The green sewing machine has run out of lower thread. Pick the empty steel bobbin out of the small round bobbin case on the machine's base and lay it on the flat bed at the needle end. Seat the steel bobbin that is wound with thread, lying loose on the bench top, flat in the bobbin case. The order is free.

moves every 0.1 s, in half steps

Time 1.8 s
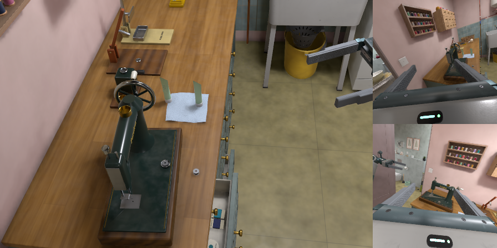C547 R562642409403507479478493597128e660711399 L453655298459507591590516540128e525722239

R501498497 L501498497
R492504497
R478512499501502497500
R450526500499504494500
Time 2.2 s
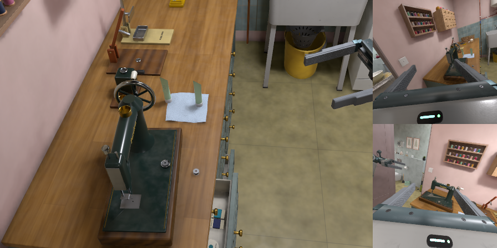C547 R560642409403507479478493597128e659712399 L453655298459507591590516540128e525722239

R422542502500506489493
R401556504500508485500
R391564505500510480487
R386566505498514477500
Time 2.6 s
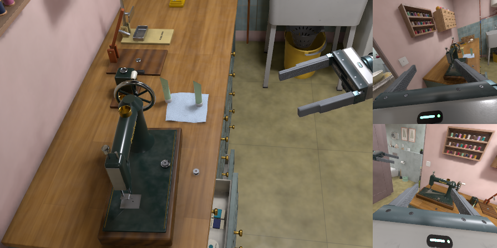C547 R543652410403517483482495598108e655710403 L453655298459507591590516540128e525722239

R383566504498516475487
R382568504499516474500
R382568506499516472488
R381568507499518472500
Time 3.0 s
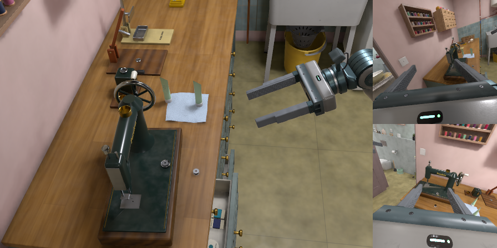C547 R523664412405531491490499600083e646706412 L453655298459507591590516540128e525722239

R382568506498518470487
R382568506500518470500
R382568506500518470487e367478535
R381568509500518470500e358488519
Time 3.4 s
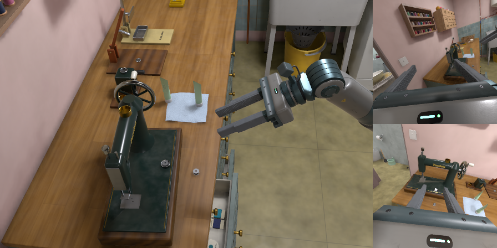C547 R505675413411545499499500600057e628701421 L453655298459507591590516540128e525722239

R381568507498518470488e350494503
R382568506499516472500e355498490
R384572505499516472492
R393580506498514475500
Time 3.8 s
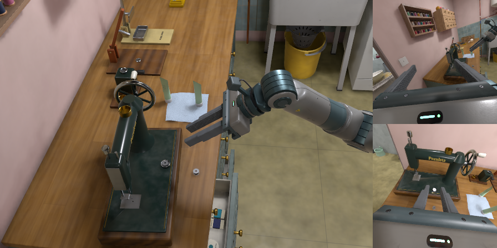C547 R485687414420559506509501600037e605700420 L453655298459507591590516540128e525722239

R402590506499512478500
R419592505499510483500
R437586506500508485500
R458566503500506489500
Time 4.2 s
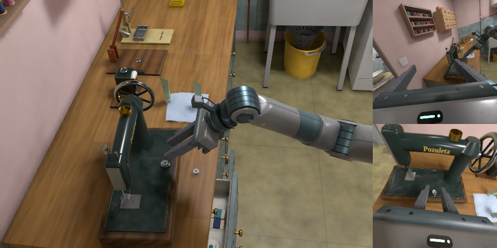C547 R471702416428568511515501599037e591702415 L453655298459507591590516540128e525722239

R474544501
R487524501501504497500
hold
hold
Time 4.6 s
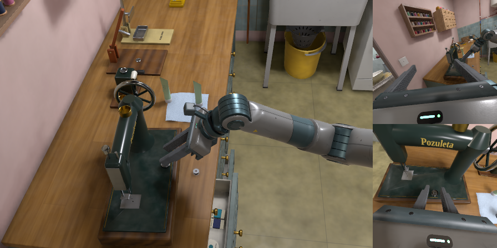C547 R467708416430570512517500599037e588703413 L453655298459507591590516540128e525722239

R500498500500500500500
hold
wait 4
R503496497
R503494497
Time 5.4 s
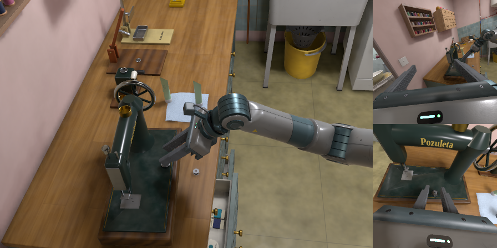C547 R467708416430570512517500599037e588703413 L453655298459507591590516539128e525722239

hold
hold
hold
R501500497500500500486
R496510502
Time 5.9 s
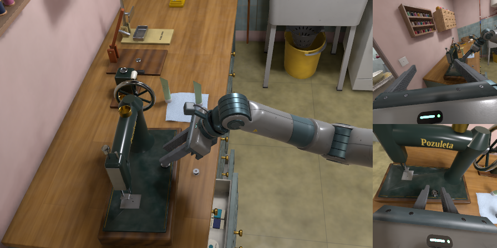C547 R467708416430570512517500599037e588703413 L453655298459507591590516539128e525722239

R489524505
R485536506
R487538506
R493532503
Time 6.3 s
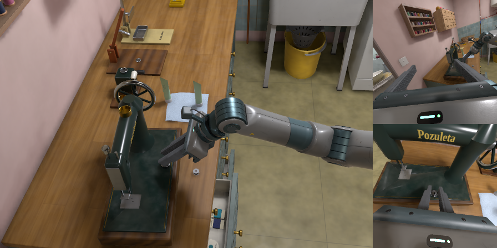C547 R465713417430570512517500599023e588704412 L453655298459507591590516540128e525722239

R498522501
R499514498
hold
R501500497
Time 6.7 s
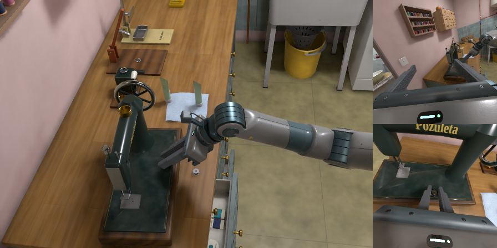C547 R464716418430570512517500599023e589705411 L454654298459507591590516539128e525722239

hold
hold
R501500497500500500477
hold
hold
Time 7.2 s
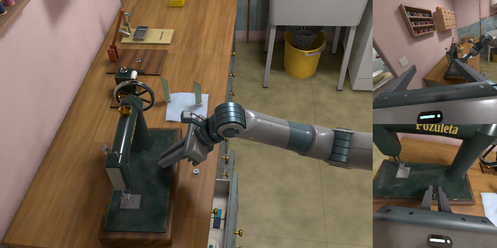C547 R464716418430570512517500599016e589705411 L453655298459507591590516539128e525722239

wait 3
R501488497
R501476497
R499454494
R499440483500498500500
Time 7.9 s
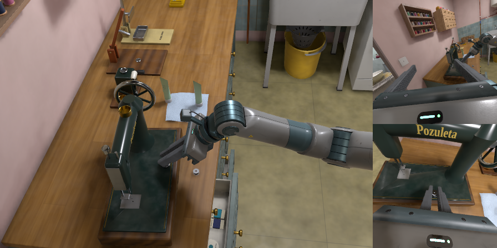C547 R464714417430570512517500599016e588704412 L453655298459507591590516540128e525722239

R491448456500496500500e464492492
R485468426500494500500e458504475
R478486396500492500500e454516459
R476496382500492500500
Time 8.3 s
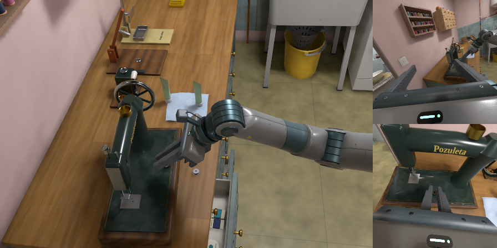C547 R463707410430570510515500599016e582704409 L453655298459507591590516540128e525722239

R478504387500492500500
R481512403500494500500
R487530431500494500500
R491546456
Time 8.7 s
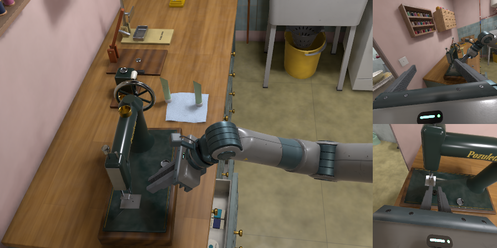C547 R459709392429570508511500599016e576707402 L453655298459507591590516540128e525722239

R497548477
R500538489
R500520496
hold
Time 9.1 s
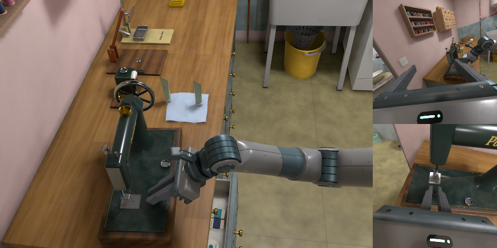C547 R458716388429570507509500600016e578710400 L453655298459507591590516540128e525722239

hold
hold
hold
R502500499500500500522
hold
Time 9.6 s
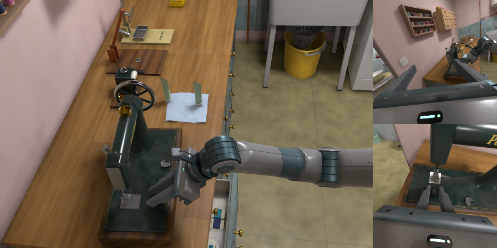C547 R458717388429570507509500600037e578710400 L453655298459507591590516540128e525722239

hold
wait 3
R503482501
R505466502
R514448511500502500500
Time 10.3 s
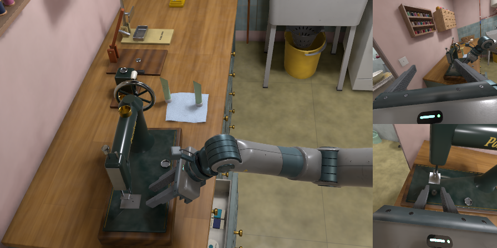C547 R458715388429570507509500600038e578710400 L453655298459507591590516539128e525722239

R525444522
R545458541500506500500
R563478559501508502500
R579496574501510502500e578504538
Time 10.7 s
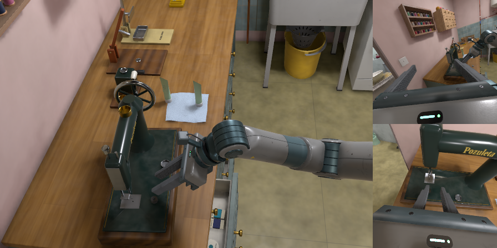C547 R464708394429570509512500599038e581707405 L453655298459507591590516539128e525722239

R587504582501510502500e591506538
R590508585500510500500
R589514583500510500500
R579522574500510500500
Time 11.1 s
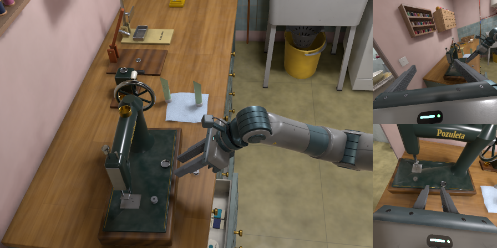C547 R479709408429570513518500598038e597708412 L453655298459507591590516539128e525722239

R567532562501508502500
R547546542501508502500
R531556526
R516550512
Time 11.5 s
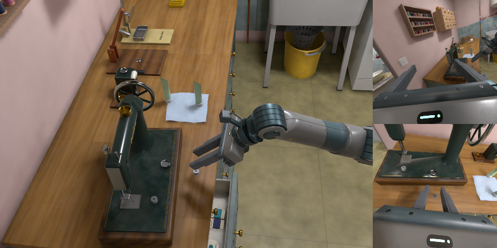C547 R488716417429569516522501598038e611709413 L453655298459507591590516539128e525722239

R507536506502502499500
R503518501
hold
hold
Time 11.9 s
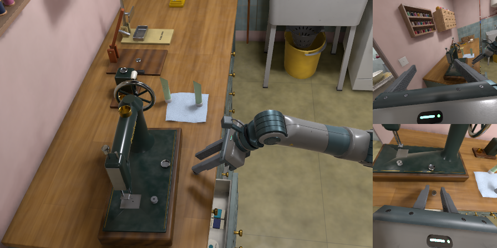C547 R489721418430569517523500597038e613710412 L453655298459507591590516539128e525722239

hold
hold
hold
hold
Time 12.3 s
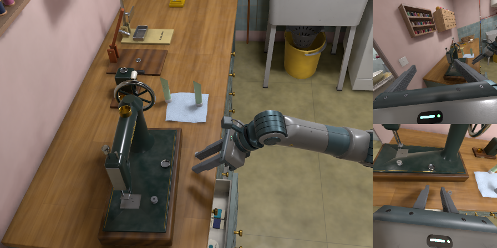C547 R489721418430569517523500597038e613710412 L453655298459507591590516539128e525722239

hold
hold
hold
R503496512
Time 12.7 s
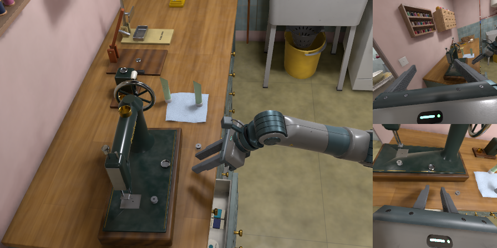C547 R489721418430569517523500597038e613710412 L453655298459507591590516539128e525722239

R504496529500502500500
R506496554500506500500
R508496573500508500503
R509498579501510502500
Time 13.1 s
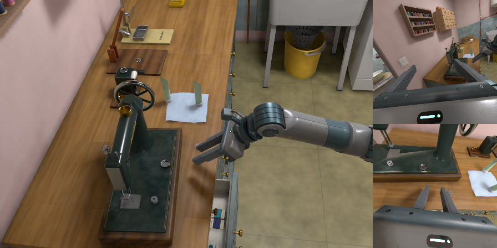C547 R489721425430569518525500597038e614708414 L453655298459507591590516539128e525722239

R507500571501510502500
R506500552
R505500535500504500500
hold
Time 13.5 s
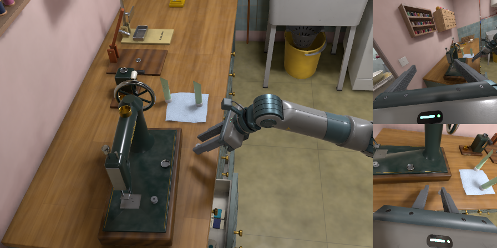C547 R490722435431569521529500596041e616706416 L453655298459507591590516539128e525722239

hold
hold
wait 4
R497502512500500500493
R492506526500500500485
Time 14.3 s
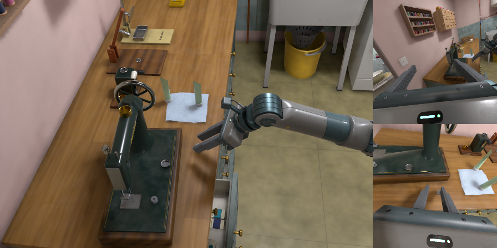C547 R490722437431569521530500596026e616706417 L453655298459507591590516539128e525722239

R489510533
R490514533
R493520523
R497528512
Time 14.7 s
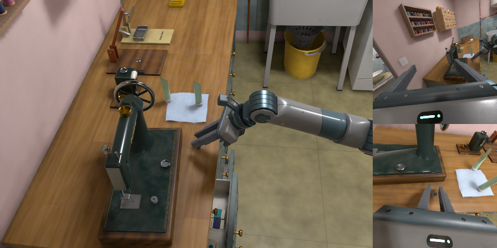C547 R488725442431569521530500596026e615705418 L453655298459507591590516539128e525722239

R500528504
R500522500
R502512499
hold
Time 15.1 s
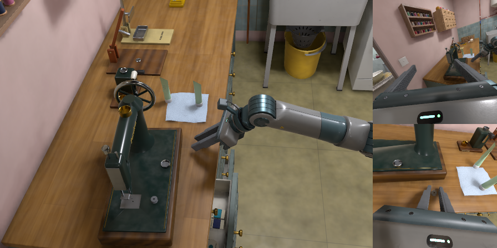C547 R488729443431569521530500596026e615706416 L453655298459507591590516539128e525722239

hold
hold
R501498497500500500475
hold
hold
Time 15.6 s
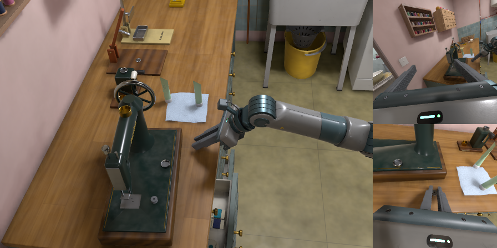C547 R488729443431569521530500596016e616706416 L453655298459507591590516539128e525722239

hold
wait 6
R499484498
R498464496
R496432495
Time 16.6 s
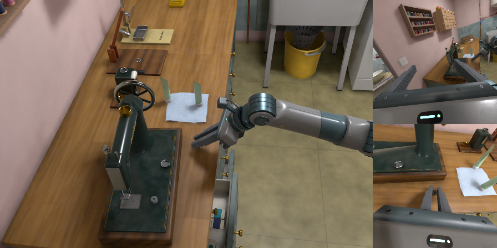C547 R488726443431569521530500596016e615706417 L453655298459507591590516539128e525722239

R493410490
R486408482
R476418471
R460438454e433496492
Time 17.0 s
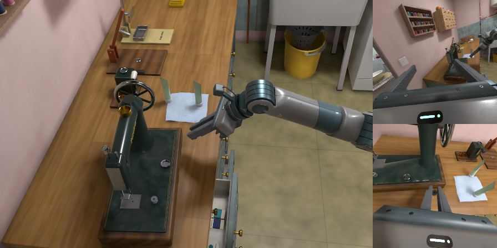C547 R485712440431569521530500596016e610702420 L453655298459507591590516540128e525722239

R444456437
R430470422
R423478414
R426484417
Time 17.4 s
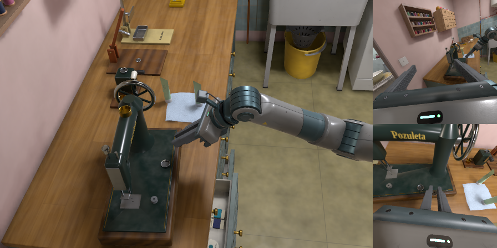C547 R473708427431569521530500595016e596703416 L453655298459507591590516540128e525722239

R432490425
R448508442
R464526459
R483532477
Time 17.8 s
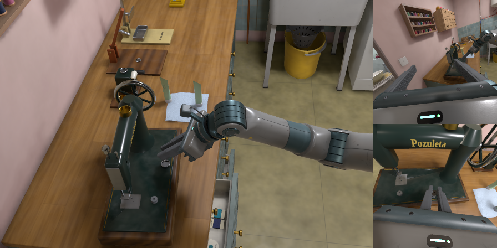C547 R465710418431569521530500595016e585704410 L453655298459507591590516540128e525722239

R493528490
R500516496
hold
hold
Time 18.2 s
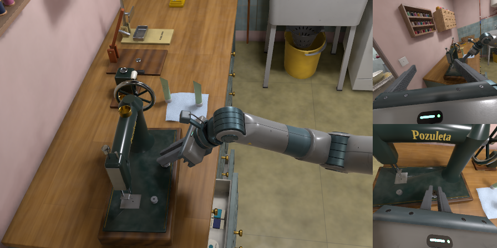C547 R464713418431569521530500596016e586706409 L453655298459507591590516540128e525722239

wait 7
R500496500
hold
hold
hold
R502500499
R502504499
R503508501
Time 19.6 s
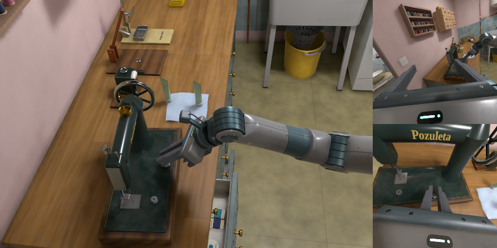C547 R464713418431569521530500596016e586706409 L453655298459507591590516539128e525722239

R502512499
R502514499
R501514497
hold
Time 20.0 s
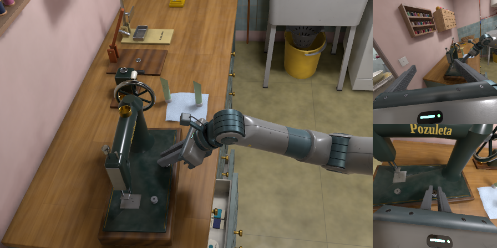C547 R464716418431569521530500596016e587707408 L453655298459507591590516539128e525722239

hold
hold
hold
hold
R502500499500500500510
